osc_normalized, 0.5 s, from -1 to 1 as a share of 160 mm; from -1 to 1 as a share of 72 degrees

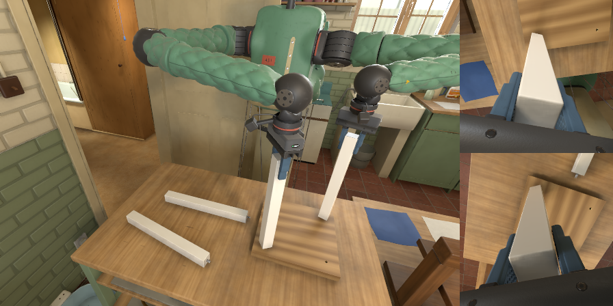R 739 179 347, 0 0 -100, -79 -62 0, 38. L 515 352 347, 1 0 -100, -24 -97 0, 36. Camera 1242 252 700, -78 -34 -53, -41 91 3

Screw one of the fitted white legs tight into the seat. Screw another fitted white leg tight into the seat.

[0.001, 0.003, 0.003, 0.001, -0.005, 0.566, -0.09, 0.001, -0.001, -0.001, 0.000, 0.000, 0.569, -0.09]
